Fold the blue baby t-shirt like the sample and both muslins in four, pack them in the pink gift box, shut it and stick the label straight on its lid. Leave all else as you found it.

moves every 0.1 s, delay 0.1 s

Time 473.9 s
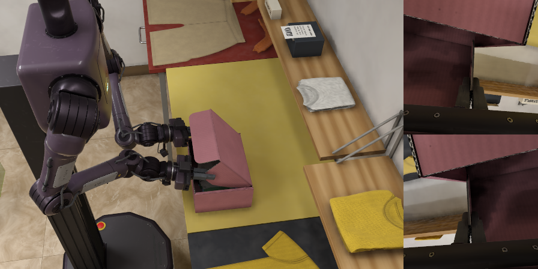C549 R509806468599515502500489599003e395760418 L502806519595515527471511595003e412762561

R495513500502500490500 L495512498502500490500e489506476
R496512500501500491500 L495511498502501492500e491505476
R496509500501499493500 L496509498501501494500e493503479
R497507501501499496500 L497507498501500495500e496502484
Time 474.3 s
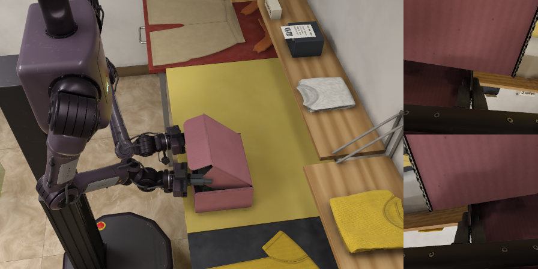C549 R507811467600500502498488599003e397761423 L500812519596500527473513595003e407765550

R498504501 Le499502491
hold
L499500499
hold
R499500501500500500540
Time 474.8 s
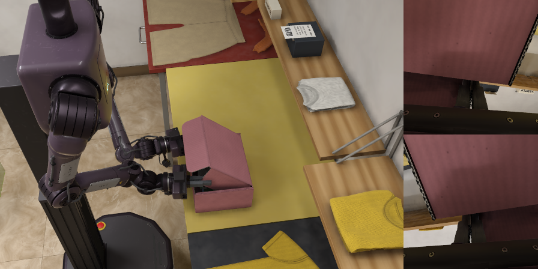C549 R507813467600497502498487599003e399762425 L499813519596497528473513595003e406766545

R499500501500500500540
R499500501500499500540
R499500501500499500540
R500499500500500500540
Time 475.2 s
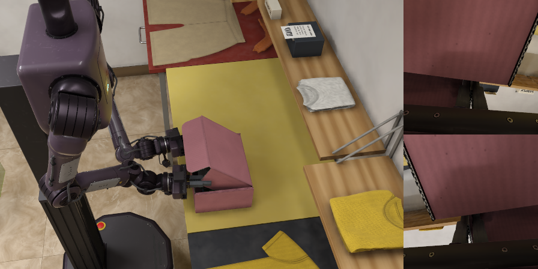C549 R506813468600497502497486599014e399762425 L499813519596497527473514595003e406766545

R500499499500500500529
hold
hold
hold
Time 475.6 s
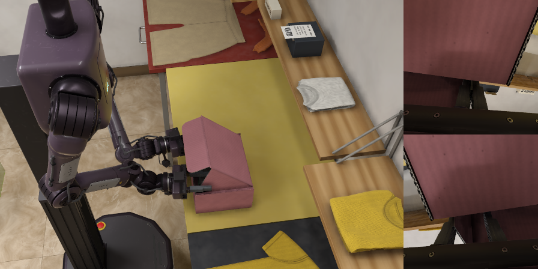C549 R507813468600497502497487599047e399762425 L499813519596497527473513595003e406766545

hold
R499499500
R493500500
R486500500
R478500500
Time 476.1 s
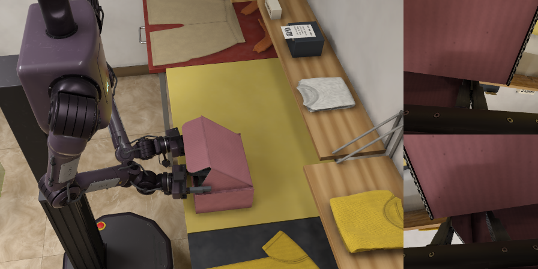C549 R506813468600497502497487599050e398762425 L499813519596497527474513596003e406766545

R474500499
R475500499
R479499498499499501492
R486496494497496505500
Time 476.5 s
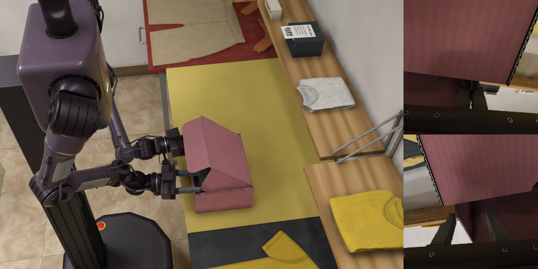C549 R496813467600498502497487599050e392759424 L499813519596497527474513596003e406766545

R493493488495493509485
R496488481494490511500
R498483475494490511487
R499479474494490511500
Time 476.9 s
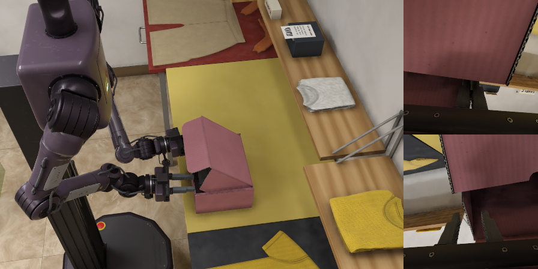C549 R492810463599510512489492599035e388754408 L499813519596497527474513596003e406766545

R499476476494490511492 L499499500500500500500
R500476481494490511500e512469447
R501477489494490511495
R504476499494490512500
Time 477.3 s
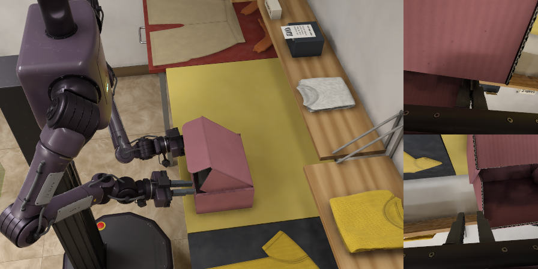C549 R492801452593528525475498597020e390742383 L499813518596497527474513596003e406766546

R506476510493489512495
R511474519493489512500
R515473526493489513500
R517475531493489513500
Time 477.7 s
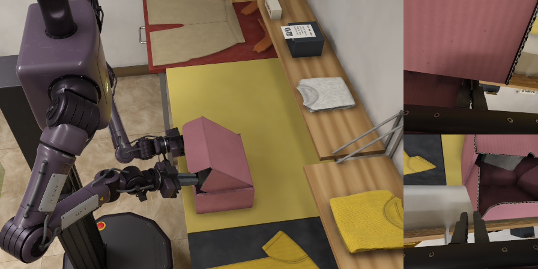C549 R495790455581548535459502591009e399735371 L499813518596497527474513596003e406766545

R517478531494489512491
R514484526494490511500e544515502
R510491520495491510500e546512504
R509494516496493508500e541513510
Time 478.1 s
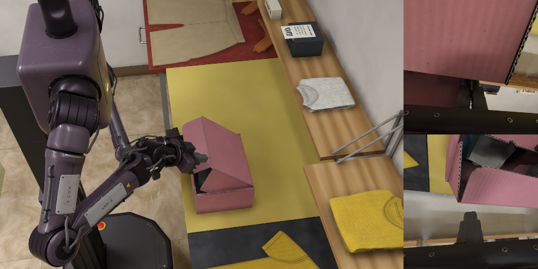C549 R502781468564565541445502583000e416741371 L499813518596497527474513596003e406766546

R509498515497496506500e531517518
R509502518498498504500 L499500501
R508506519499498502500
R508508518
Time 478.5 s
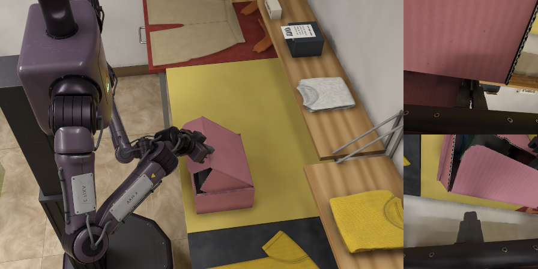C549 R507780475555572542439501579000e429748378 L499813518596497527474513596003e406766546

R507512516500499501500
R506515515499499502500
R506520513
R505522512500499501500
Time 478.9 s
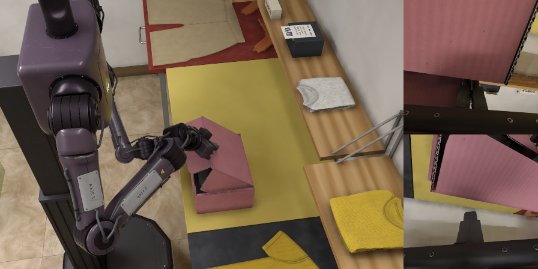C549 R511785482553574542438500578000e433753385 L499813518596497527474513596003e406766546

R502514507
R499504502500499500500
hold
R499499500
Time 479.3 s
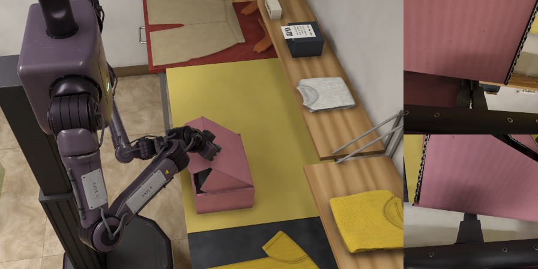C549 R512791485552574543437500577000e435754387 L499813518596497527474513596003e406766546

L499500500500500500540
L499500501500500500540
L499500501499500500540
L499500500499499500540
L499499500500499500538
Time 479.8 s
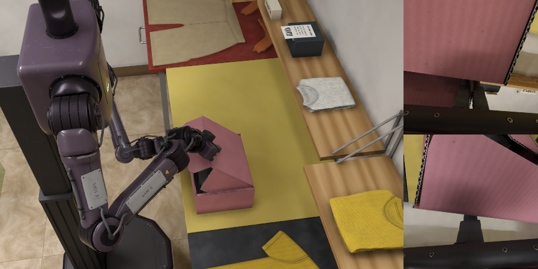C549 R513791485552574543437500577000e435754387 L499813519596497526474513596013e406766546

L499499500500500500500
hold
hold
L498499500
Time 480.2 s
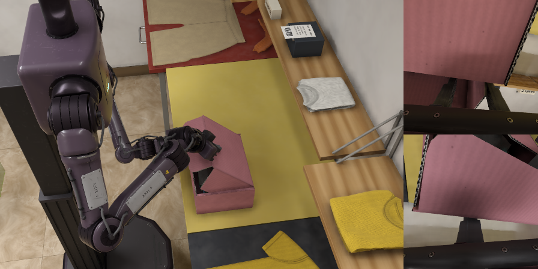C549 R513791485552574543437500577000e435754387 L499813518596497527474513596051e406766545

L494500499
L489500497e491500497
L482500495e484499495
L476500494e480499493
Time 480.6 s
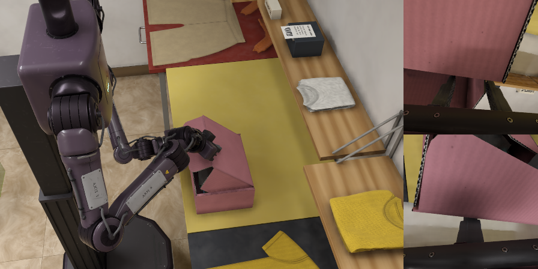C549 R513791485552574543437500577000e435754387 L497813518596497527474513596051e404766545

L474500494e479498493
L475500494500501501490e480498497
L477497496501504504500e477495515
L478493499502508507480e474491532
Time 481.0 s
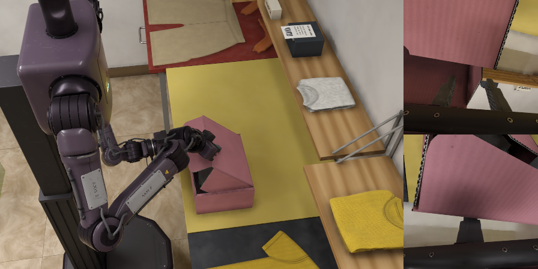C549 R512791485552574543436500577000e435754387 L487813515596498526474513596051e395765543

L479488501503510509500e472485541
L480483501503511509489e473481541
L484481500502511509500e482480542
L489479500502511509493
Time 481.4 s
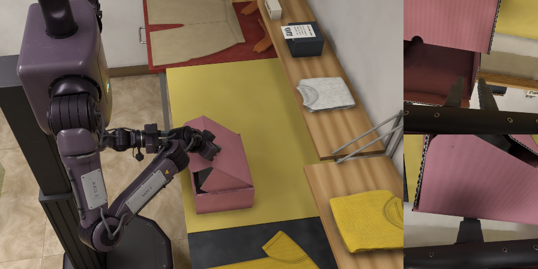C549 R513791485552574543437500577000e435754387 L478808515599510513486507599020e383759559

L495477498503511510500
L499476496503512511495
L502473493503512510500
L502473490503512510494
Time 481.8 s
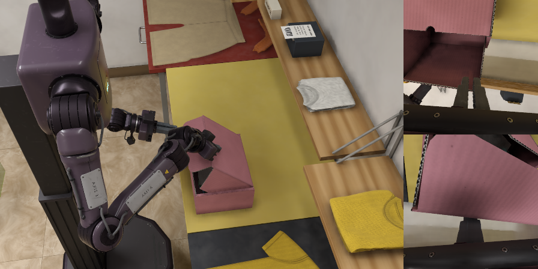C549 R512791485552574543436500577000e435754387 L475799514597525497503502600006e381750577

L502478488503512511500
L503484489503512510500
L506491490502510509500
L509496491502508507500
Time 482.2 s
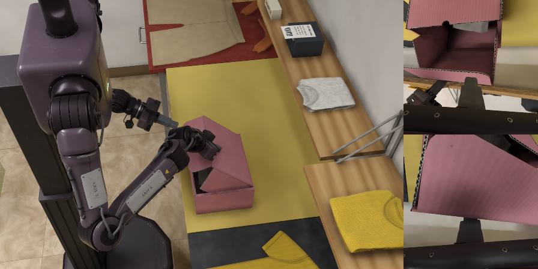C549 R513791485552574543437500577000e435754387 L477789509589541481521499598000e385743588

L514499491502508506500
L518501491501508507500
L521500492501507507500
L521500493502507506500
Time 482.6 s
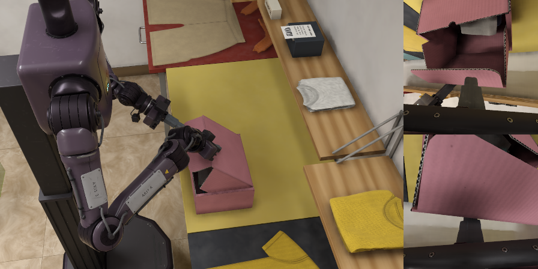C549 R512791485552574543437500577000e435754387 L483789505582551472532500595000e392741591

L513500496501504504500
hold
hold
L498499500
